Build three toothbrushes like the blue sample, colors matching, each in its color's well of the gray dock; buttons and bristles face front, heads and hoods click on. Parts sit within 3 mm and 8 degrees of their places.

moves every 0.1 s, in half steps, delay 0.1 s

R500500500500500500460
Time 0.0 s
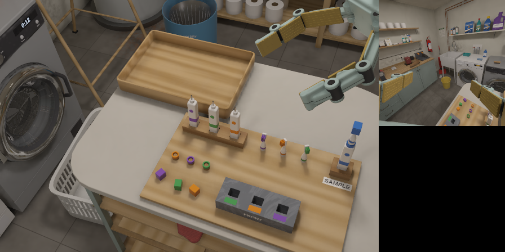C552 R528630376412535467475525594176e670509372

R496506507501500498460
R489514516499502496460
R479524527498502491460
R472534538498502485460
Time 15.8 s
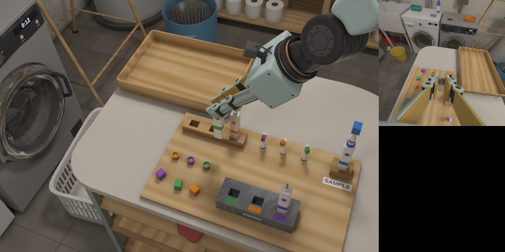C552 R504688405442577526540499592019e623529370

R520496397
R517504401
R517516409
R513526422
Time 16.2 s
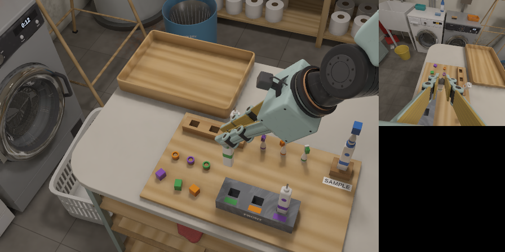C552 R509689384442577526540499592019e625527358

R510536447
R505540468
R502534488
R501522496
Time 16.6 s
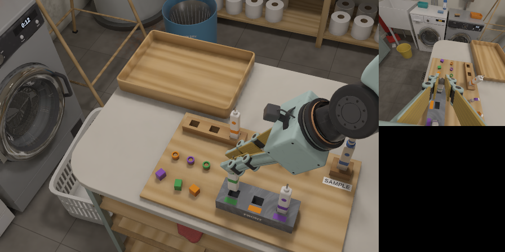C552 R510697376442578525540500592019e620530354

R500512500
hold
hold
hold
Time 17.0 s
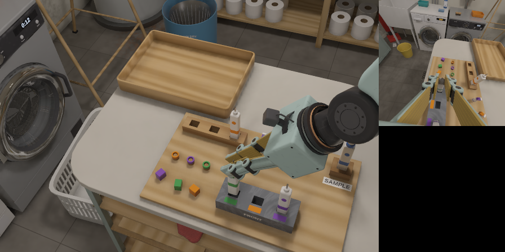C552 R510698376443578525540500592019e619531354

hold
R500502500
R500506500
R500510500
R500510500
R500510500
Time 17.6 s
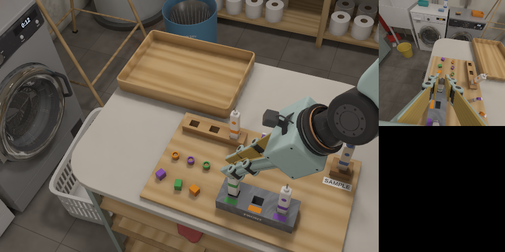C552 R510700376443578525540500592019e617532354

R502510501
R500510500
R500510500
R500512500
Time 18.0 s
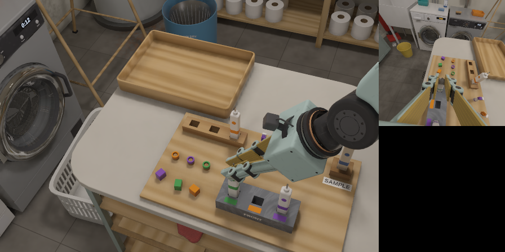C552 R510702376442578525540500592019e616533354

R500512500
R500510500
R500508500
R500508500
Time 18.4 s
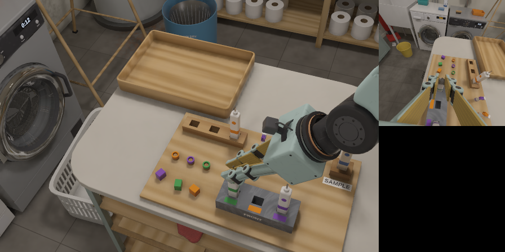C552 R510705376442578525540500592019e614534354

R500508500
R500504500
hold
hold
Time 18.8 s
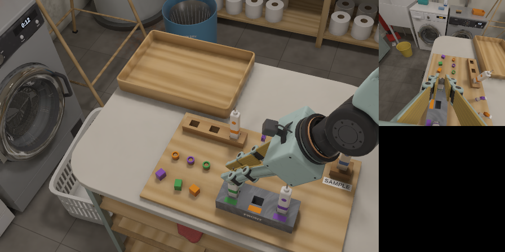C552 R510706376442578525540500592019e613535354

R500502500500500500513
hold
hold
hold
hold
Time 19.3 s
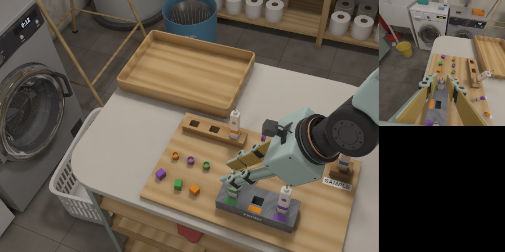C552 R510706376442578525540500592032e613535354

hold
hold
hold
hold
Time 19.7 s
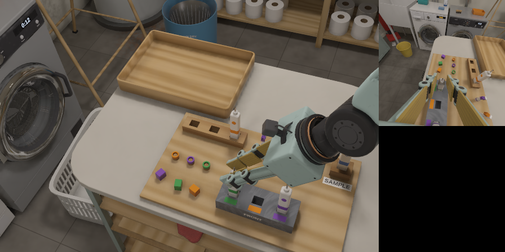C552 R510706376442578525540500592032e613535354

hold
R500484500
R499466502499500502504
R502442509499500504500
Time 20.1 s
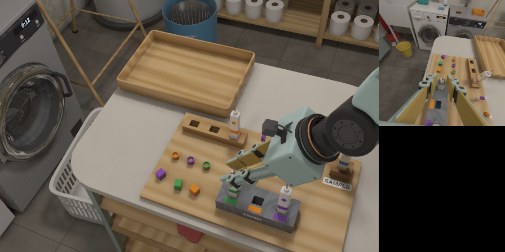C552 R510704376442578525540500592032e615533355

R502432521500498506500
R505432547498498506500
R506446571
R506468592
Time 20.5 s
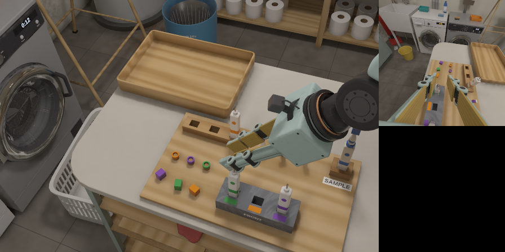C552 R511690383439576524539502592036e627526361

R507488602501502498500
R507504609499502496500
R508516605500502494500
R509528595500502492500
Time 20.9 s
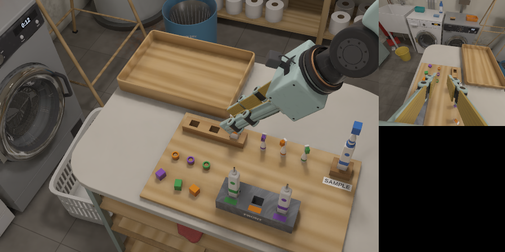C552 R512688405441578523539503592036e628526373

R505538581500502492500
R504548556500502492500
R505550533502502494500
R504538514
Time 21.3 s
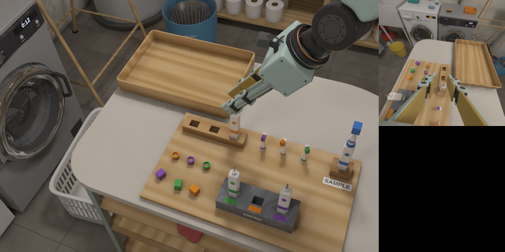C552 R513696421447582522539501592036e622531382

R503524503
R501510498500500500500
R501504498
hold
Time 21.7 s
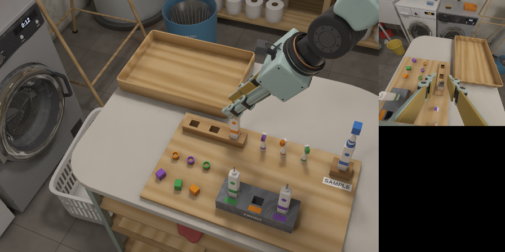C552 R514701422447582523540500592036e620533383

hold
R500512500
R500522500
R500526500
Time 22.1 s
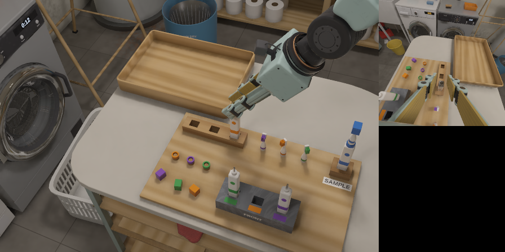C552 R514702422447582522540500592036e618534383

R502524501
R500520500
R500516500
hold
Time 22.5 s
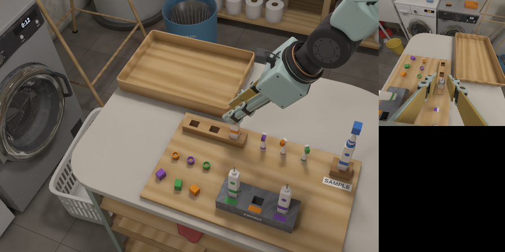C552 R514707422447582523540500592036e615537384

hold
hold
R499500502500500500475
hold
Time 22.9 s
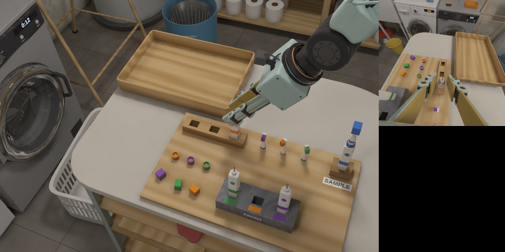C552 R514708422447582523540500592036e615537385

R500500500
hold
hold
hold
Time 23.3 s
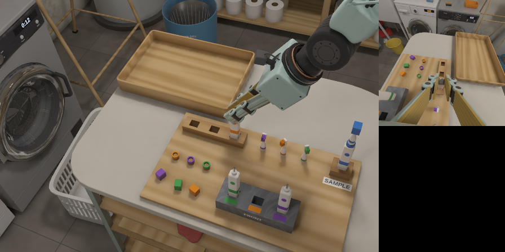C552 R514708422447582523540500592019e615537385

hold
hold
R500486500
R500468500
R501452496502500501500
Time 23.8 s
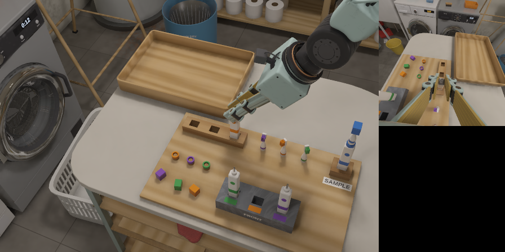C552 R514704422447582523540500592019e618535384

R502444488501502502500
R506442464500502506500
R511446441500500506500
R514460419501500504500
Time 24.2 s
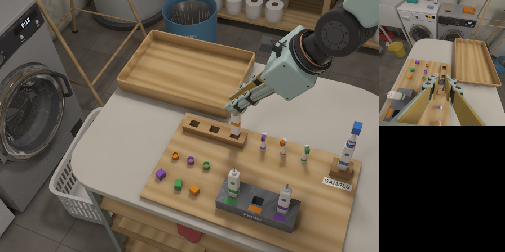C552 R515692415444579524540501591019e627528377

R517474407499502502500
R517482401
R520488399
R520496399
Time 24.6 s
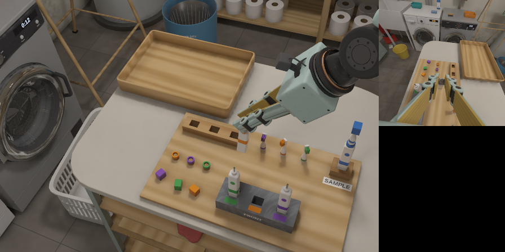C552 R519688393443579525542501591019e632523364

R517506401497498497500
R515518408497496495500
R512528424498496493500
R509536448498496493500
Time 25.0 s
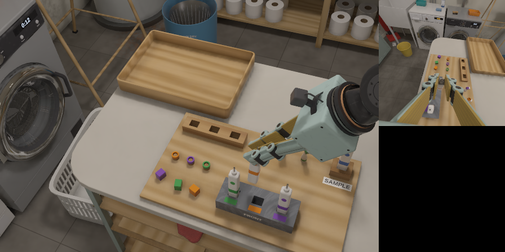C552 R523691374445580525541500591019e632523353

R505540470498498493500
R502534488
R501522496
R500508500
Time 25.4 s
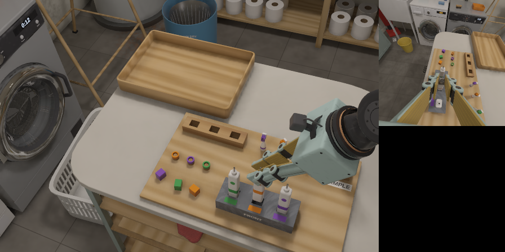C552 R524698370447582524540499592019e626526351

hold
hold
R500502500
R500504500
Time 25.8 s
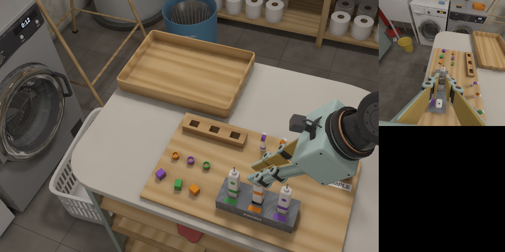C552 R524698370447582523540500592019e626526352

R500506500
R500510500
R500512500
R500512500
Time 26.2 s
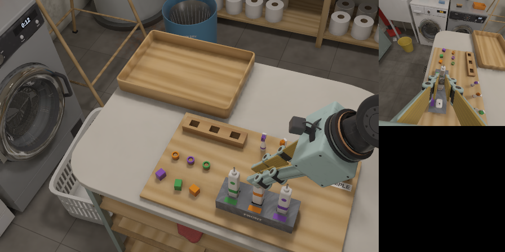C552 R524701370447582523540500592019e624527352

R500510500
R500510500
R500512500
R500510500
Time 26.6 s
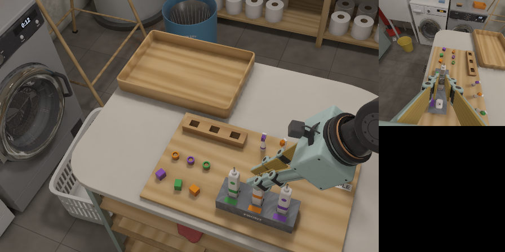C552 R524703370447582523540500592019e622529351

R500510500
R500510500
R500510500
R502508501
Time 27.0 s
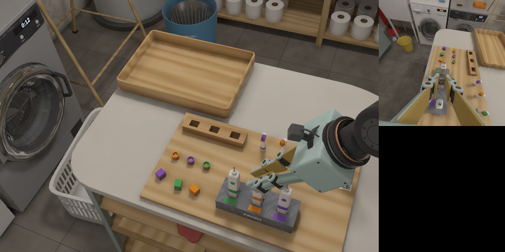C552 R524705370447582523540500592019e620530351

R500506500
R500504500
hold
R500500500
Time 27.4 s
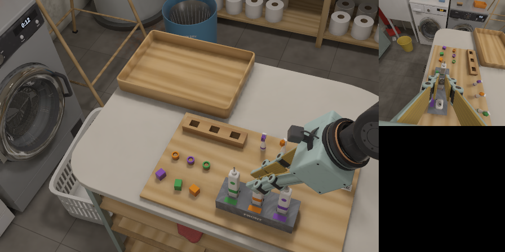C552 R524706370447581523540500592019e619530351

hold
hold
hold
hold
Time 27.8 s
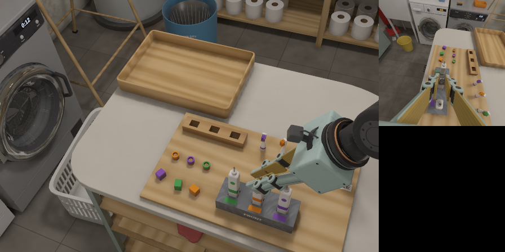C552 R524706370447582523540500592019e620530351

hold
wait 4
R500500500500500500513
hold
hold
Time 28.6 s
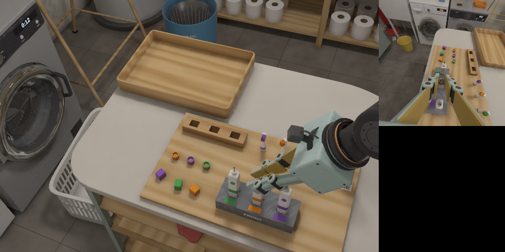C552 R524706370447582523540500592019e620530351

hold
hold
hold
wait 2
R500484500
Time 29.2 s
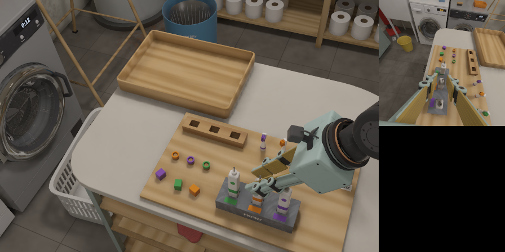C552 R524706370447582523540500592032e620530351

R500468500500498500500
R494448505499496502500
R481440515499492502503
R461444532500490500503
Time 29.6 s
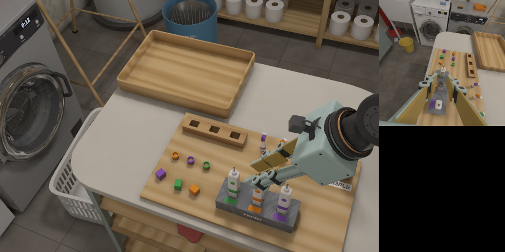C552 R522696371446581522537500593032e627525353

R442458547500488500503
R434480553501484498500
R431492557501482498500
R431500555499480498500
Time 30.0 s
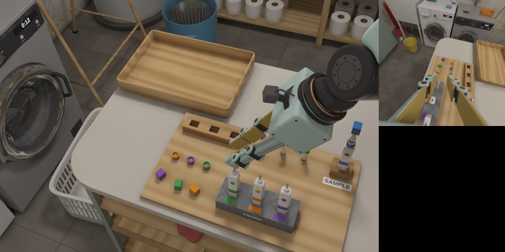C552 R509691382446582515526499597035e625527362

R435504551498480499500
R436506548500478500500
R439506542501478502500
R442506539499480504500
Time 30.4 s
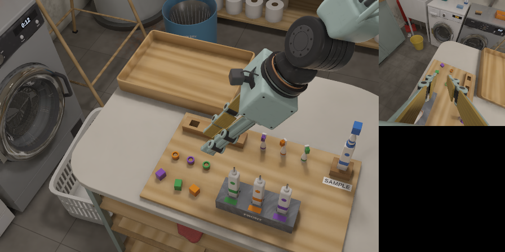C552 R496694393446584506510500599035e617533373

R443510537498480508500
R442520541499478510500
R441530545499476510500
R443544545499476510500
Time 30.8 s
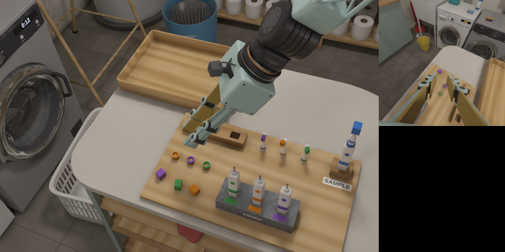C552 R485700401442581496493501600035e608542384

R446558540500476513500
R454570534500476513500
R467574526498480512500
R481568515499486510500
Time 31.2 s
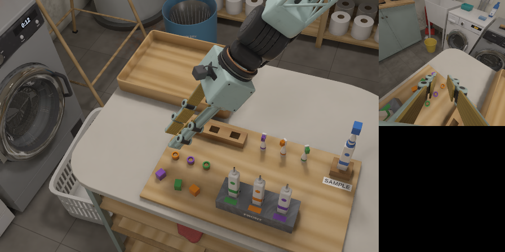C552 R475714409438577485476500597035e597557396

R492560506500490506500
R497542503
R499528502
R501514498
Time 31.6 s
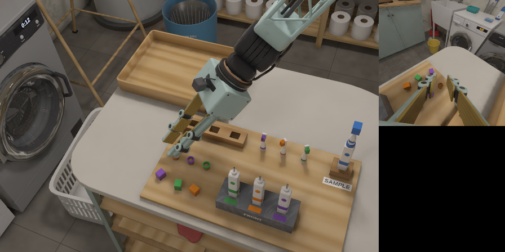C552 R473724410437576482471500596035e591564400

hold
R502502501500500500500
R500500500
R500502500
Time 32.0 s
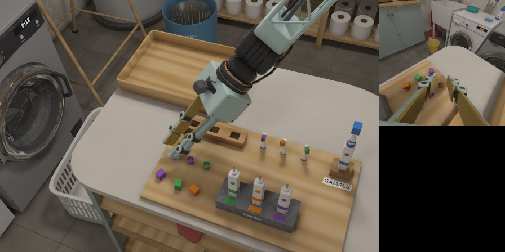C552 R474724410437575482472500596035e591565400

R501508498
R500516500
R500520500498500499500
R500520500
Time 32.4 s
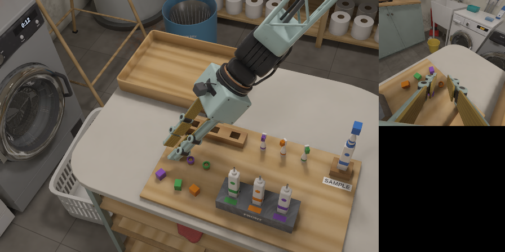C552 R474727410437576481472500596035e590567401

R500516500
R500510500
R500506500
R500502500
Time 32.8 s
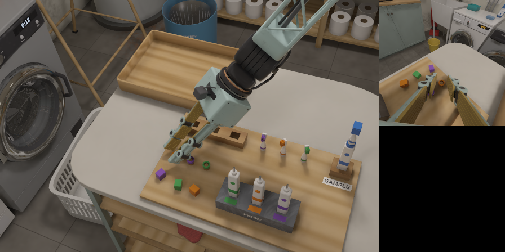C552 R474730410437575481472500596035e588568402

hold
R500500500500500500479
R500500500
hold
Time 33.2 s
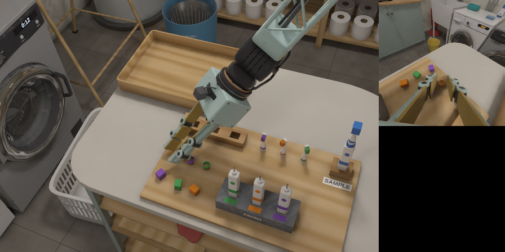C552 R474730410437576481472500596022e588568402

hold
hold
hold
R500500500500500500493
R500500500500500500504
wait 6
R500486500
R502468499
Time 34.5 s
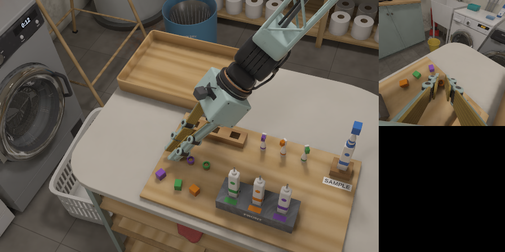C552 R473729410437575481472500596019e589568402

R508448494
R514434488
R530426476
R546422466
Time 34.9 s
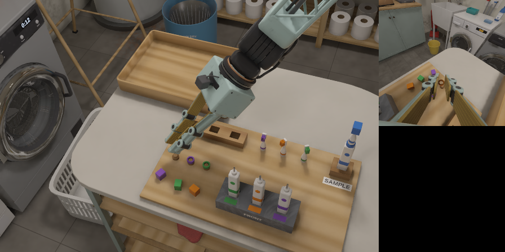C552 R477715407437575481472500596019e597557397

R555428456
R563438450
R567446445
R572452442
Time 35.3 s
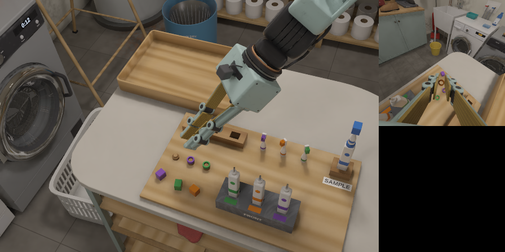C552 R490700397436575482473499596019e610542389

R574458441
R575462439
R575466437
R575470439
